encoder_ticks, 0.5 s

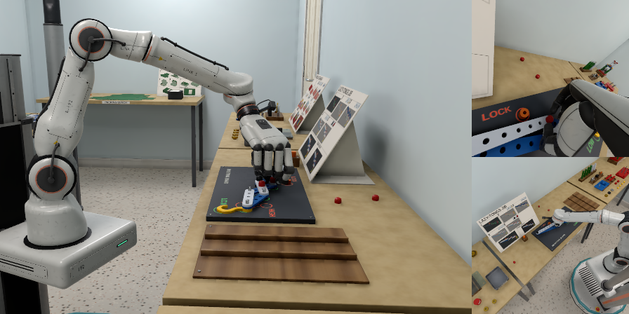R joints -43 13 101 -65 75 75, 565 288 21, 4 -3 -100, 84 -54 5, 14, tips 24 42 154, 25 91 157, 9 62 103, -14 57 92, -30 56 81. Torso joints 300. Base. Camera 937 -797 372, -40 89 -24, 91 41 1
1556,2191,3193,1308,2900,2896,14,24,42,154,25,91,157,9,62,103,-14,57,92,-30,56,81,300,0,0,2048

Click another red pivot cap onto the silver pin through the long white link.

1544,2187,3166,1306,2938,2868,14,24,41,155,25,91,156,9,62,105,-14,57,94,-30,56,84,300,0,0,2048
